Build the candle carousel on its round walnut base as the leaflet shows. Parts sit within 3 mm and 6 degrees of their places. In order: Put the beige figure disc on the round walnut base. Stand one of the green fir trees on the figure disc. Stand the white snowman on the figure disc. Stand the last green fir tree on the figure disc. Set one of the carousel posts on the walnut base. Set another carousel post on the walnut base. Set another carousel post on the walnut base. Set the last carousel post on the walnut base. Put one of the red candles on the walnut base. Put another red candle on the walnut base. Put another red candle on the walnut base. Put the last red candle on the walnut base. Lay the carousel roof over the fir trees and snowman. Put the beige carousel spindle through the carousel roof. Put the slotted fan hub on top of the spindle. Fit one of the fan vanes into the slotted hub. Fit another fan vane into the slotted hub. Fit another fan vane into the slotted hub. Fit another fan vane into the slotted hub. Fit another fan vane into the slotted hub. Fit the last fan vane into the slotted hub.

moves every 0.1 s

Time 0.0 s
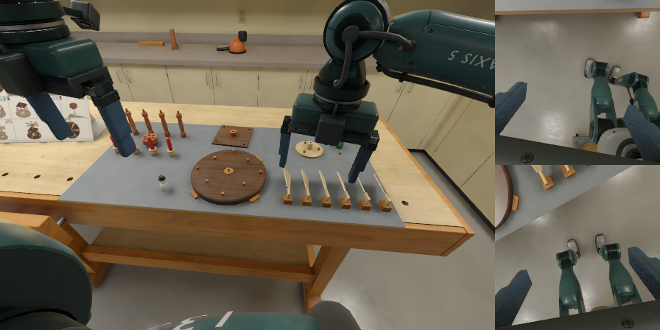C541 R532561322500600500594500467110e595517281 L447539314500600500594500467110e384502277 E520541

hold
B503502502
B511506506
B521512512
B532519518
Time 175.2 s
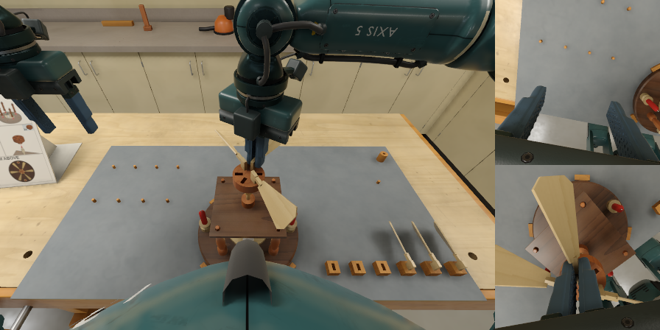C547 R505566318499600499587501450007e581515309 L419557331500600500600500500070e377526274 E500547

hold
hold
R500498500
R500491500
R501484500500500500509
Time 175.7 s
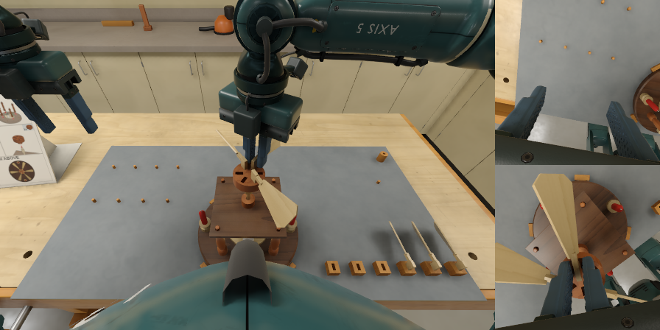C547 R505565318499600499587501450013e581514309 L419557331500600500600500500070e377526274 E500547

R503478499
R509481497500499500500
R519494494500496500500
R531510491500494499500
R540521488499493500500
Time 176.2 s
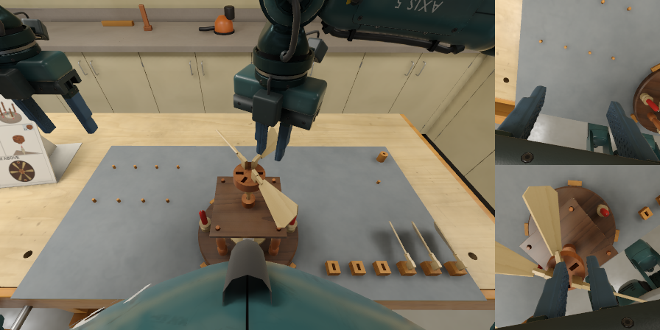C547 R513560316499600499589501455022e588513306 L419557331500600500600500500070e377526274 E500547

R545526487499493500500e544517482
R547528486500492500500e544517477
R547528485500492499500e544518473
R547528485499492499500e543520469 Le500497499
R547528486499492500500e541520464
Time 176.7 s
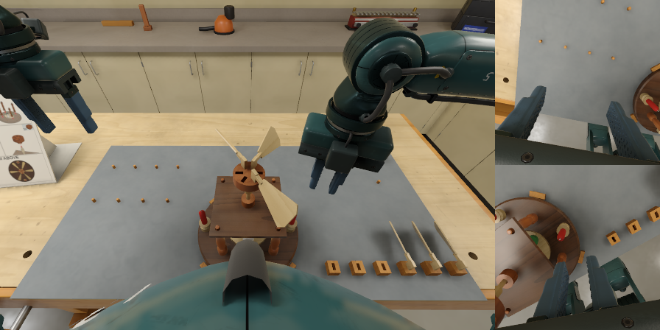C547 R538574308499600498595500468022e612523293 L419557331500600500600500500070e377525273 E500547

R547527486499491500500
R547527485500491499500
R548528485500492499500
R547528486499492499500
R547528486499492500500
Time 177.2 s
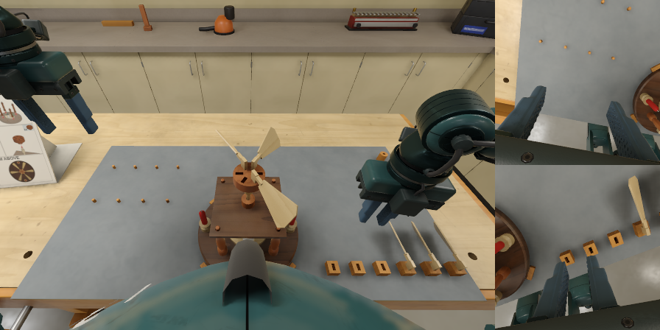C547 R563589301499600497599500483022e631533268 L419558331500600500600500500070e377525273 E500547

R547528486500492500500
R548527485500492499500
R544527486500492499500
R538528489500493499500
R529526492500495499500
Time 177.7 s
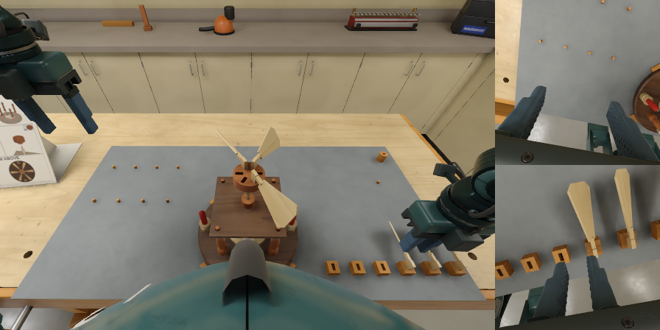C547 R586604294500600497600500497022e637536241 L419558331500600500600500500070e377525273 E500547

R515521495
R505514498500499500500
R500507500
hold
hold
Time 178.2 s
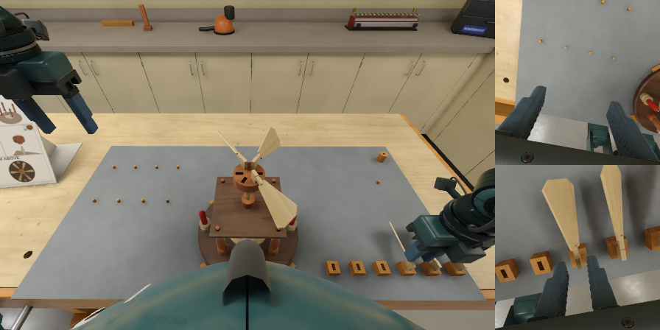C547 R590611293500600497600500500022e637536238 L419558331500600500600500500070e377525273 E500547

R500503500
R500507500
R501513500
R501517500499500500500
R500515500
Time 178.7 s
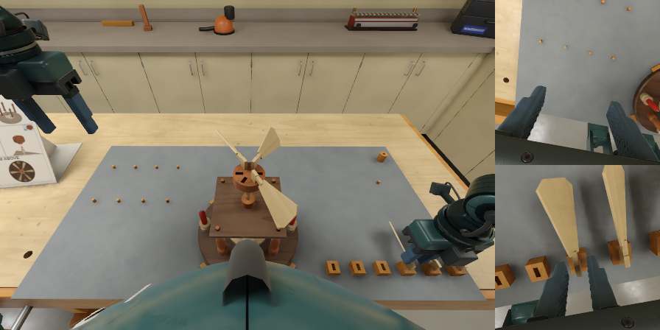C547 R591616293500600496600500500022e637536240 L419558331500600500600500500070e377525273 E500547

R499510500500500500478
R500505500
hold
hold
hold
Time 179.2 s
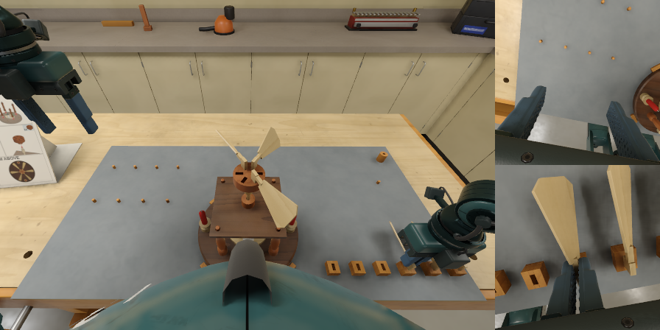C547 R591619293500600496600500500006e637537241 L419558331500600500600500500070e377525273 E500547

hold
R500499500
R500494500
R500487500500501500500
R499479499500505500500
R498473500500510500500
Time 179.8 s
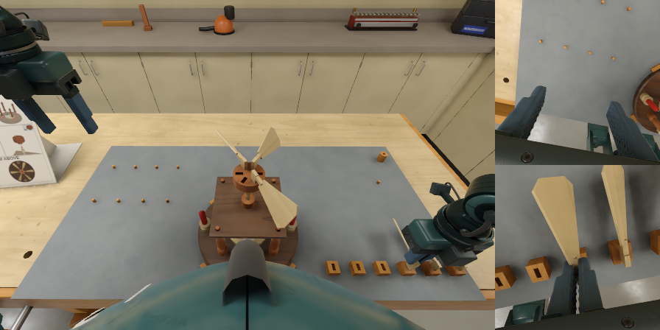C547 R591614292500600496600500497005e637536239 L419558331500600500600500500070e377525273 E500547

R494466501500517500500
R489460503500524500500
R481458504500529500500
R473460506500532500500
R467464508500533500500
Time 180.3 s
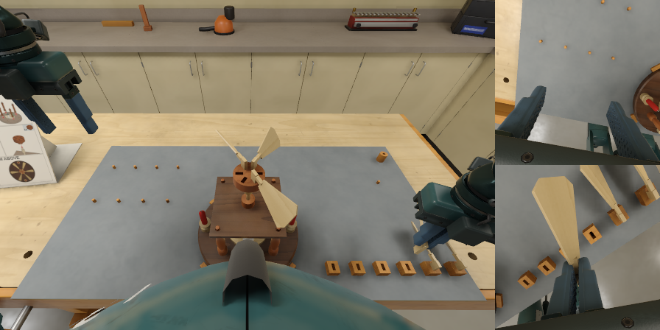C547 R583593294499600497589500454005e637535242 L419558331500600500600500500070e377525273 E500547

R464466509500533500500e495493541 Le500500499
R462468508500533500500e492488544
R461468507500533500500
R461469505500533501500
R461468504500534501500
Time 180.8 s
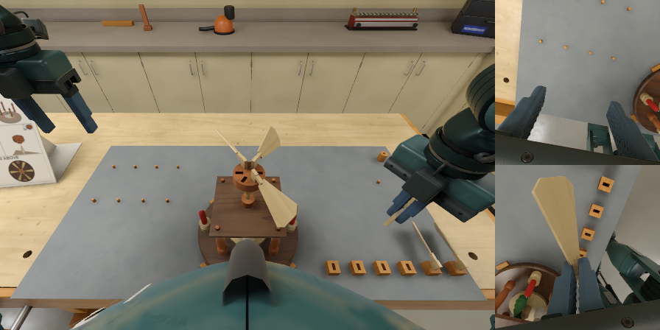C547 R563575298498600499546500411005e631528265 L419557331500600500600500500070e377525273 E500547

R461469504500534500500
R462469505500533500500
R462468506500533500500e471471535
R462468507500534500500e468467530
R462469507500534500500e466467526
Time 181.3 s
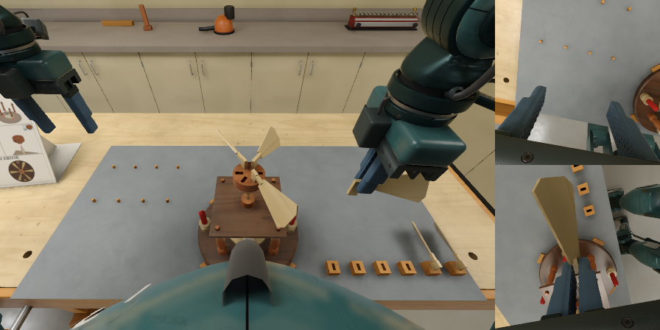C547 R543558300499600500487500401005e616514286 L419557331500600500600500500070e377525273 E500547

R462469506500533500500e465468521
R462469506500533500500e464468517
R462469506500533500500e464468512
R464472506500533500500
R466477506500533500500
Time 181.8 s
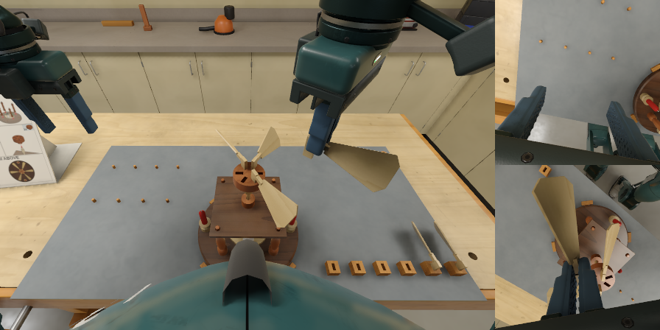C547 R522542303500600501432500426005e597497294 L419557331500600500600500500070e377525273 E500547

R468483506500534500500
R470489505500533500500
R472496504500533501500
R475502504500533501500
R479511504500533500500e479488498
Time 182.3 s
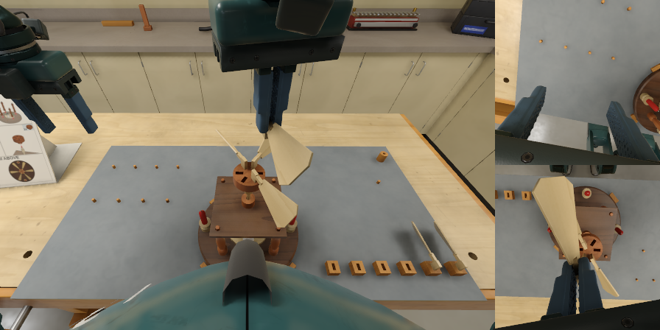C547 R507537306500600500402500479005e581488295 L419557331500600500600500500070e377525273 E500547

R481518504500533500500
R485528502500533500500
R488535502500532500500
R493537501500527500500
R496533501500521501500
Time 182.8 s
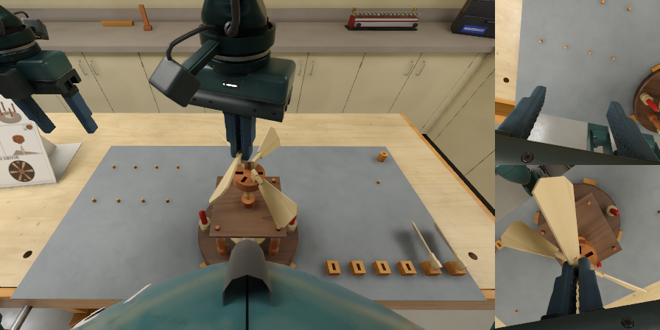C547 R499552307501600500407501536005e572486296 L419557331500600500600500500070e377525273 E500547

R499524500500514501500
R500515500500508500500
R500507500
hold
R500500500500500500500
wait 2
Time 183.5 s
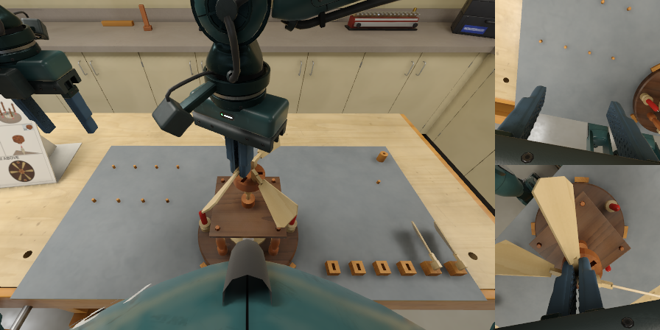C547 R499560307500600500413500549005e571487298 L419557331500600500600500500070e377525273 E500547

R500502500500500501500
R501503500
R501504500499500502500
R501503501
hold
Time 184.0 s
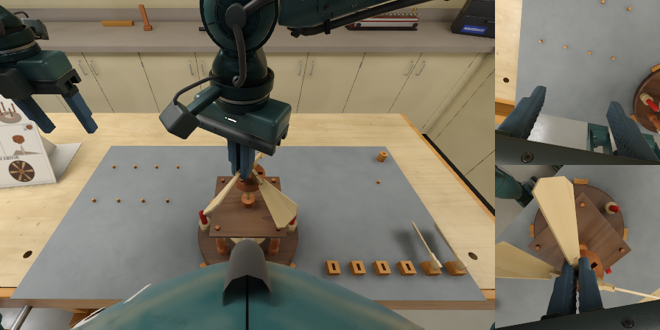C547 R499561307498600499413499549005e573488298 L419557331500600500600500500070e377525273 E500547

hold
hold
R499503500
R499506500
R499508499501500500500
R500509499502501499500
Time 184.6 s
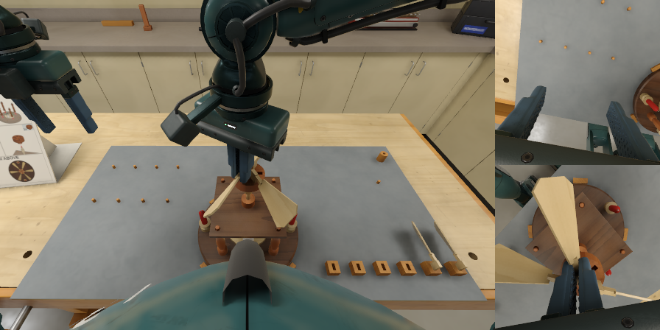C547 R499564307498600500413499550005e572488299 L419557331500600500600500500070e377525273 E500547

R499508498502501498500
R499506499502500498500
hold
R500501500
hold
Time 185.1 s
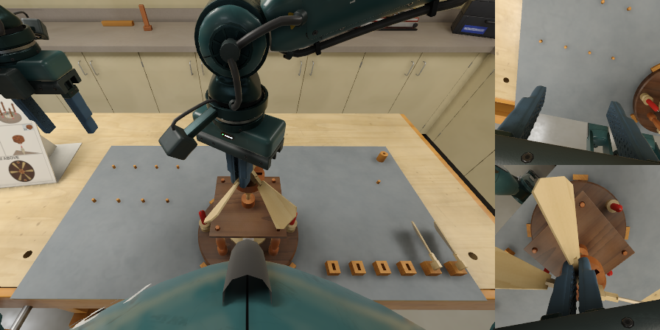C547 R499566307501600502413499550005e570488299 L419557331500600500600500500070e377525273 E500547

hold
R500500500500500500510
R500500500500500500508
hold
hold
R500499500
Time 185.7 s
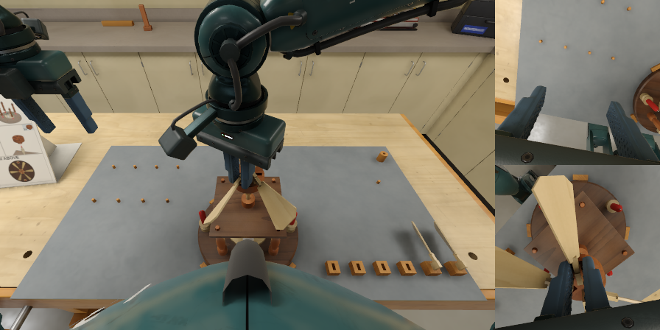C547 R499566307501600502413499550013e570488299 L419557331500600500600500500070e377525273 E500547

R500494500
R500487500
R501481500500496500500
R502478500500490500509
R509479499500482500500
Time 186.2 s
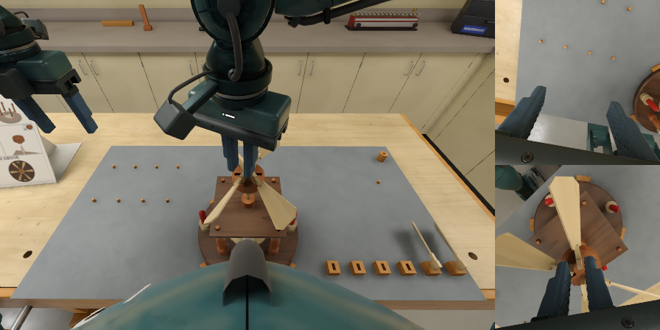C547 R499558307500600502409499541022e572486297 L419557331500600500600500500070e377525273 E500547

R517483497500475500500
R527494496500470499500
R535504495500467499500e536512496
R539510495500467500500
R540512495500467500500
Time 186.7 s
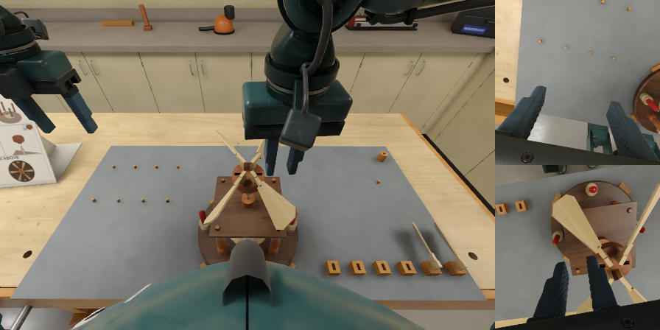C547 R516557305499600502401499485022e589491295 L419557331500600500600500500070e377525273 E500547

R541513494500467500500
R541513494500467499500
R540512494500467499500
R540512494500467500500
R541513494500467500500e538524474
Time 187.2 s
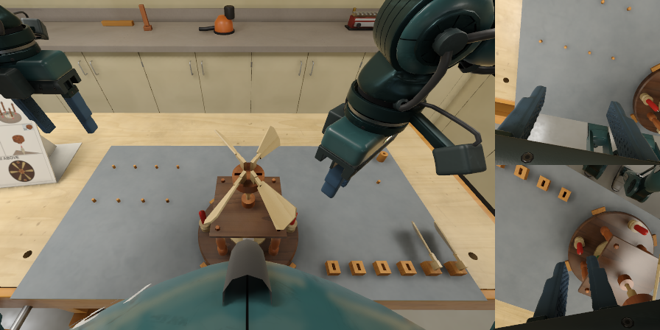C547 R538564302497600502427499431022e611505287 L419557331500600500600500500070e377525273 E500547

R541513494501467500500e534523470
R540512494501467500500
R540512494500467499500
R540512495500467499500
R540513495500467499500
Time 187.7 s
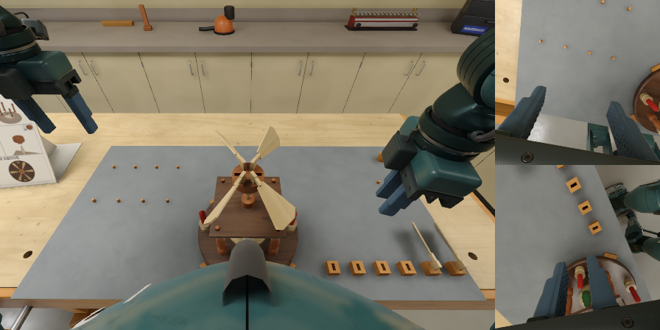C547 R559571299497600501480500402022e628519269 L419557331500600500600500500070e377525273 E500547

R541513495500467499500
R541512494500467500500
R541512494500466500500
R540512494500466499500
R539514494500466499500
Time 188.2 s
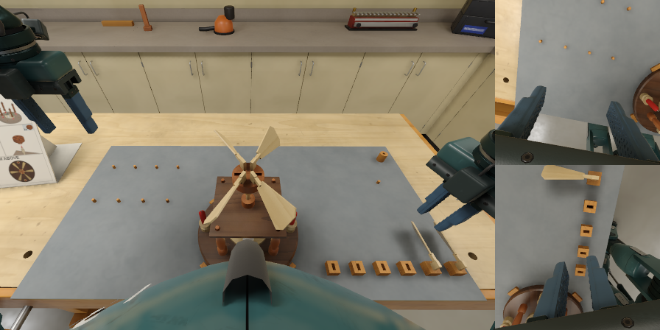C547 R581578296497600499540500408022e636532247 L419557331500600500600500500070e377525273 E500547

R537516495500467500500
R535519495500467500500
R532523495501467499500e498514471
R528527496501466499500e498511476
R524530497500466500500e498509481
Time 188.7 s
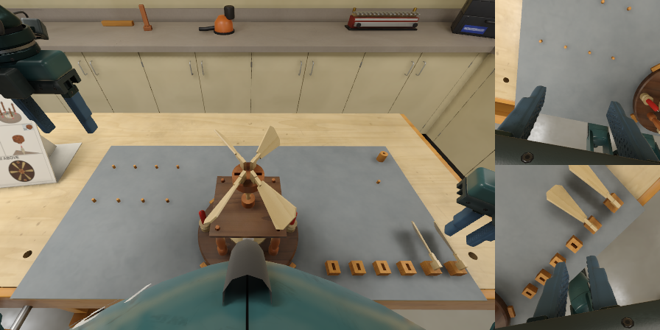C547 R598590293498600498585501448022e636539230 L419557331500600500600500500070e377525273 E500547

R520535497499467500500
R515539498500468499500
R510537499501473499500
R505532499501478500500
R502522500500485500500
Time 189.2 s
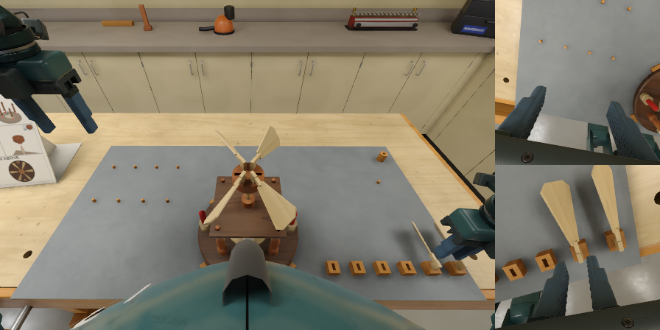C547 R604608292499600497600501495022e636539227 L419557331500600500600500500070e377525273 E500547

R501514500500491500500
R500506500500496500500
hold
R500500500
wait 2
R500503500
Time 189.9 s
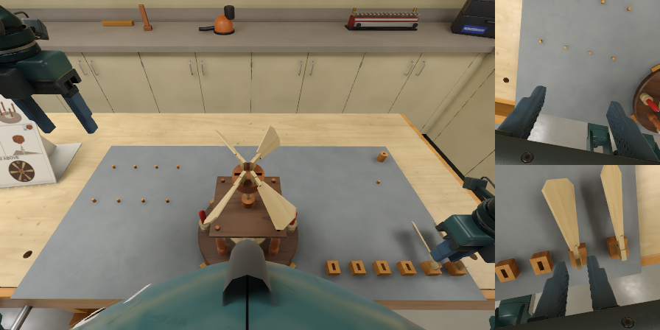C547 R604611293499600497600501500022e636539228 L419557331500600500600500500070e377525273 E500547

R500508500
R500514500
R500517500
R500514500
R500510500500500500478
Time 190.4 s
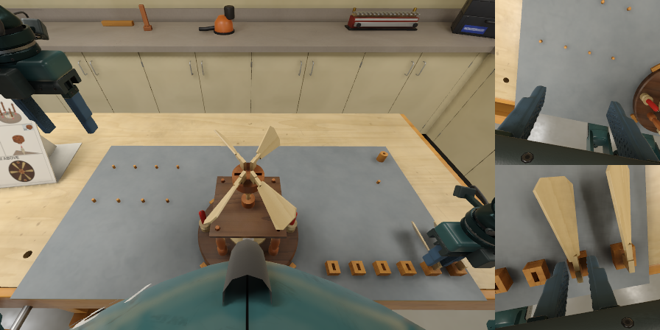C547 R604618293499600497600501500022e636538230 L419557331500600500600500500070e377525273 E500547

R500505500
hold
hold
hold
hold
R500499500
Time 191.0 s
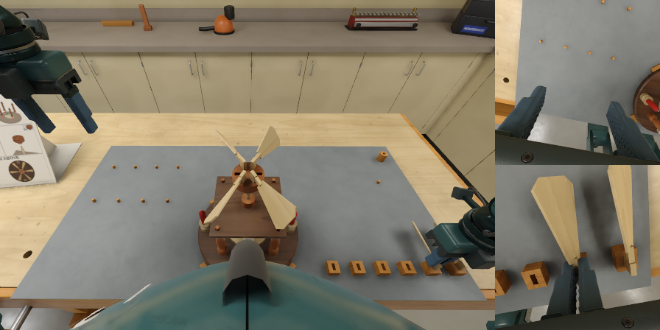C547 R604619293499600497600501500005e636538231 L419557331500600500600500500070e377525273 E500547

R500494500
R499486500500501500500
R497477500500504500500
R492471502500508500500
R479470505500514500500
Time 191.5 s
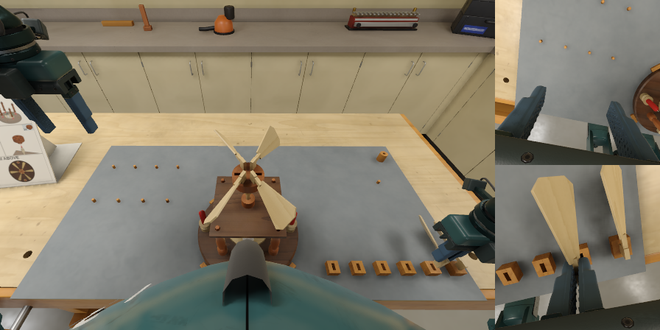C547 R603610293499600497600501494005e636538229 L419557331500600500600500500070e377525273 E500547

R465471508500518500500
R456472510500520500500
R453473510500520500500
R452474510500521500500
R452474511501521500500e492483551
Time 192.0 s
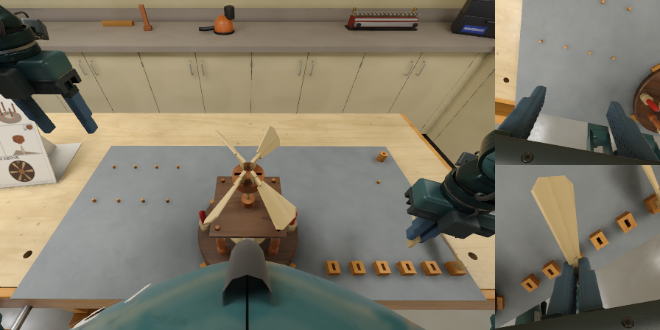C547 R581595298499600498591500459005e636534248 L419557331500600500600500500070e377525273 E500547

R452474511500521500500e488477553
R452474510500521501500
R453474510500521501500
R453474511501521500500
R452474511501522500500
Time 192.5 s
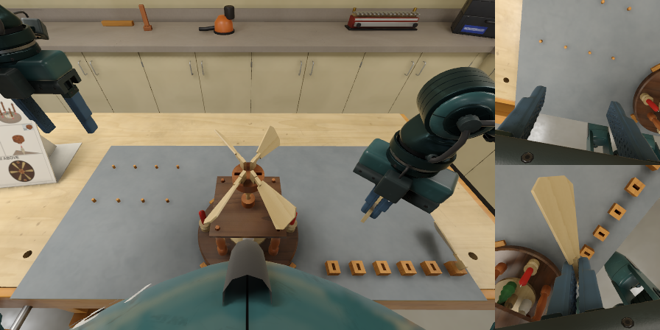C547 R555581303499600499569500428005e625521276 L419557331500600500600500500070e377525273 E500547

R452474511500522500500e463472542
R452474510500521501500e459470536
R452474510501521501500
R452473511501521500500
R452473511500521500500
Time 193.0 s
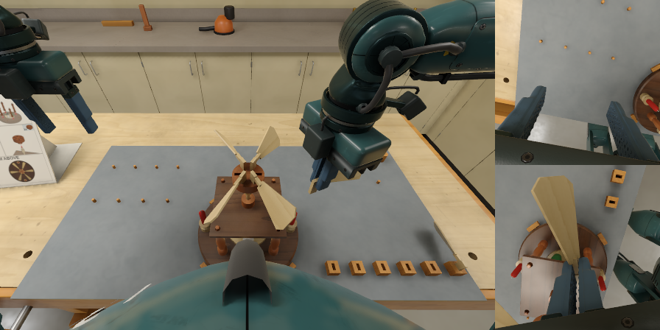C547 R530567308500600500537500407005e604507295 L419557331500600500600500500070e377525273 E500547

R454475510500520500500
R458478509500519500500e459479512
R466485508500516500500
R476495506501513500500
R487505503501509501500
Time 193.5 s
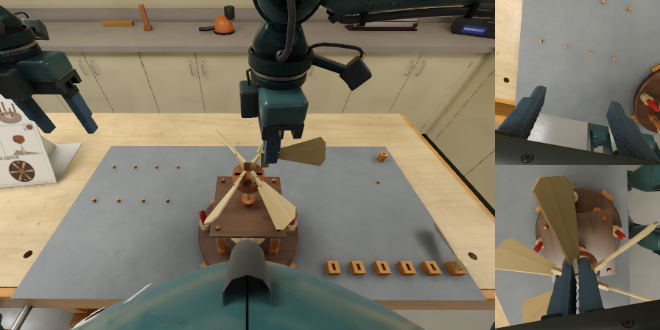C547 R510557312501600500505500400005e584498301 L419557331500600500600500500070e377525273 E500547

R495510501500505501500
R500508500500502500500
hold
hold
hold
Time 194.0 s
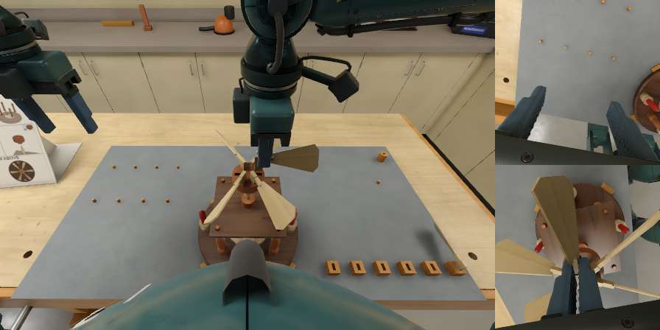C547 R508560313500600500501500400005e583499302 L419557331500600500600500500070e377525273 E500547

R500503500
R499505499
R499505499500500499500
hold
hold
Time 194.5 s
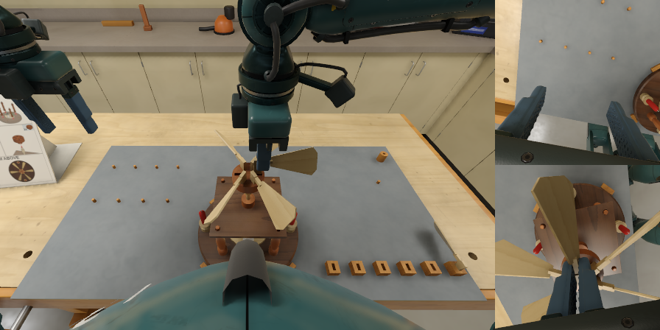C547 R508562312501600500501500400005e582499303 L419557331500600500600500500070e377525273 E500547

hold
R500502500
R500504500
R501507500
R501508500500501501500
R500508500
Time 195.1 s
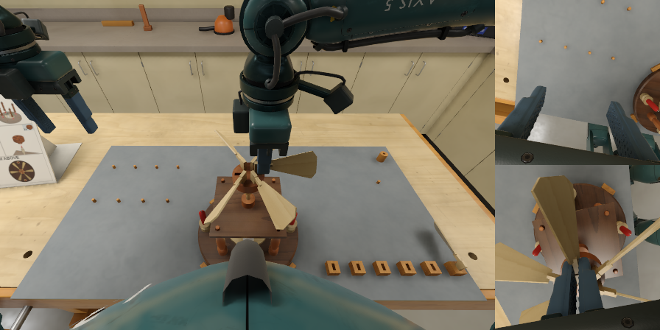C547 R508564313501600500500500400005e582500303 L419557331500600500600500500070e377525273 E500547

R500506501
hold
R500501500
hold
hold
R500500500500500500510
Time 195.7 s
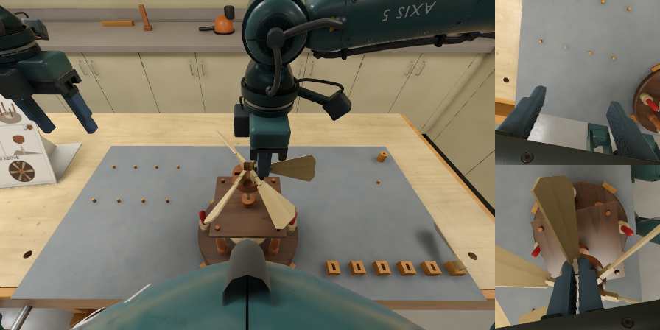C547 R508566313500600500500500400005e582501304 L419557331500600500600500500070e377525273 E500547

R500500500500500500508
hold
hold
R500496500
R500490500
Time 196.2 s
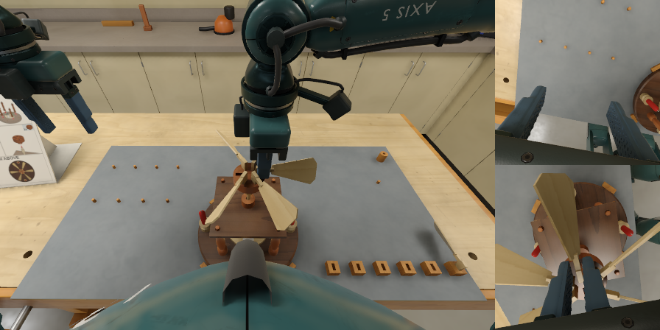C547 R508566313500600500500500400013e582501303 L419557331500600500600500500070e377525273 E500547

R502482500500498500509
R505475499500495500500
R515477497500492500500
R530485494500489500500e530498485
R543494492500486500500e542505481
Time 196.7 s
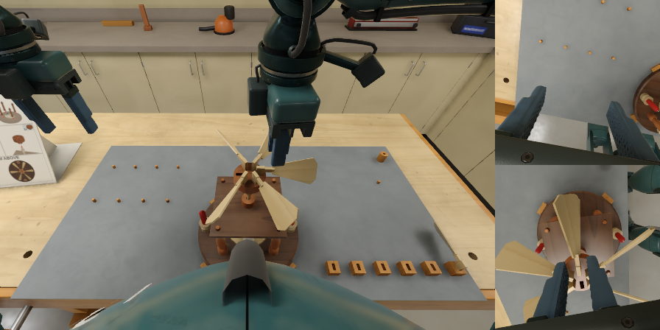C547 R515555311500600501511501401022e590498299 L419557331500600500600500500070e377525273 E500547

R552499490500484500500e549513477
R555501490500484500500e552518472
R556502490499484500500e550521468
R556502489499483500500e548523463
R556502489499483500500e542524460
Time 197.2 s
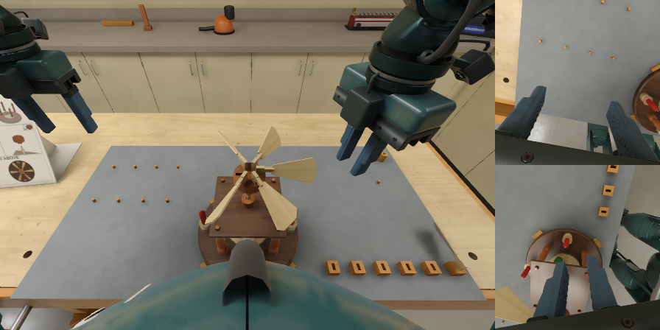C547 R544556306499600500540501408022e616508283 L419557331500600500600500500070e377525273 E500547

R556502489500483500500e538526456
R556502489500483500500
R556502490500483499500
R557504490499483499500
R556507490499483499500
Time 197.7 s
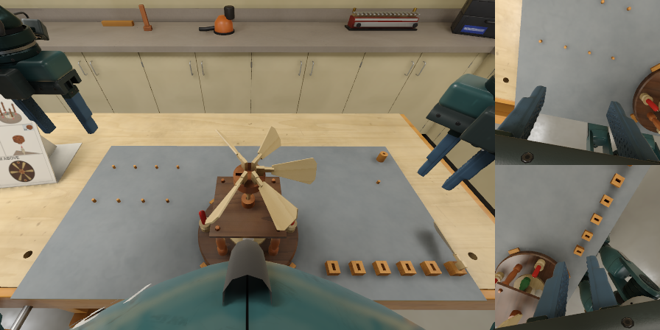C547 R574557301498600500566501425022e633523258 L419557331500600500600500500070e377525273 E500547

R555511490499482499500
R554517490499481499500
R551523491500480500500
R548530492500480500500
R544536492499480499500e497521465
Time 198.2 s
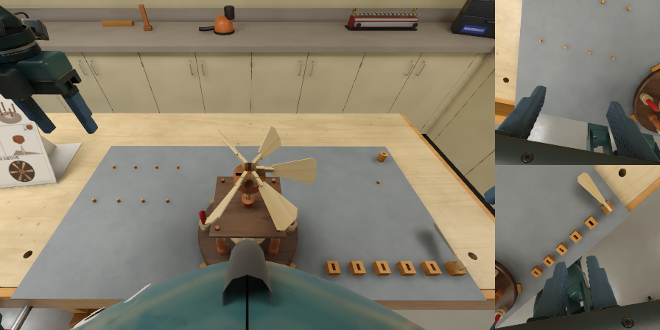C547 R601567296497600498588502453022e637537234 L419557331500600500600500500070e377525273 E500547

R537542493499480499500
R530547495500481499500
R524551496500483499500
R519554497500484499500
R513553498500485500500e498502493
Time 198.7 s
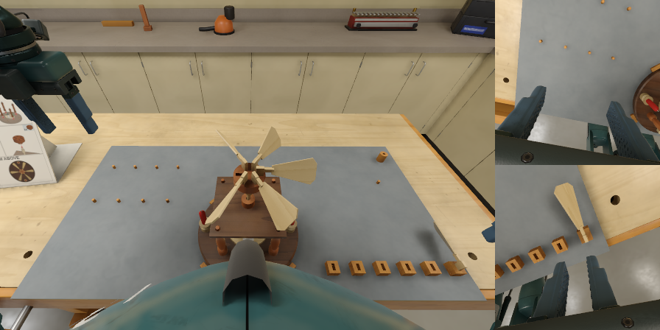C547 R616593293499600497599501485022e635542222 L419558331500600500600500500070e377525273 E500547

R507549499500488500500e500500499
R503539500501491500500e500500502
R501526500500494499500
R501514501
R500506500500499500500
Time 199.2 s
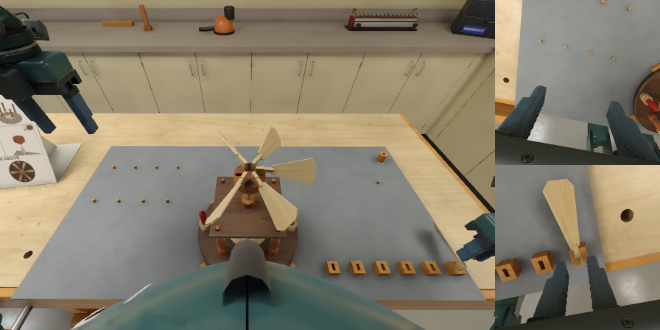C547 R618611293500600496600500500022e635542223 L419558331500600500600500500070e377525273 E500547

R500501500
hold
hold
R500503500
R500507500
